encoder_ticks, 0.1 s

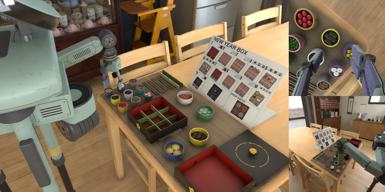R joints -119 88 74 117 85 106 132, 428 377 812, 0 0 -100, -76 65 0, 61. Torso joints 543. Base. Camera 241 -670 1523, 25 76 -60, 94 -34 -3
697,3045,2885,3375,3010,3249,3548,61,543,0,0,2048

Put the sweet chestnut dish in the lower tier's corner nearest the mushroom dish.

689,2997,2858,3332,3062,3297,3553,61,545,0,0,2048
